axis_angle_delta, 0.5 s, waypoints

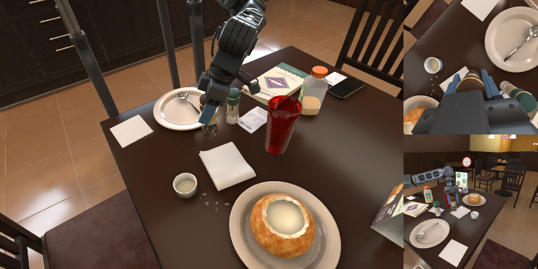R 655 -41 151, -20 -31 -93, -83 56 -1, 48. Camera 1096 -274 592, -62 30 -73, 51 86 -7

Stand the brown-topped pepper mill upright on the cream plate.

position: -14.5 -0.7 -2.1; rotation: 0.01 0.00 -1.00 21.8; gripper: 3.9
